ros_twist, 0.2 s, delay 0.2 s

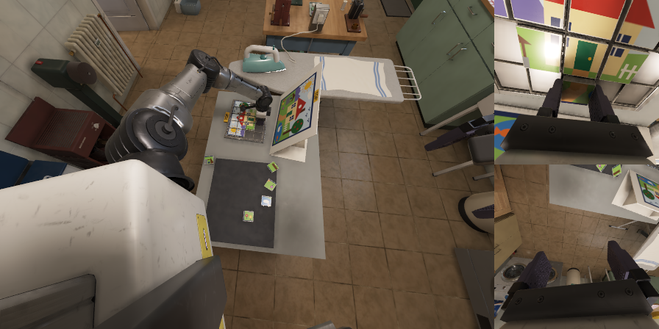R 499 43 588, 0 0 -100, 0 100 0, 94. L 400 598 28, 0 -1 -100, 41 91 -1, 45. Base. Head 75 69. Camera 174 54 813, 9 35 -93, 97 -26 0

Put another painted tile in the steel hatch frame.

right_twist: {linear: {x: 0.000, y: 0.000, z: 0.000}, angular: {x: 0.00, y: 0.00, z: 0.00}}
right_gripper: {position: 0.094}
left_twist: {linear: {x: 0.003, y: -0.001, z: -0.008}, angular: {x: 0.00, y: 0.00, z: 0.00}}
left_gripper: {position: 0.036}
cmd_vel: {linear: {x: 0.000, y: 0.000}, angular: {z: 0.00}}
head: {pan: 0.00, tilt: 0.00}
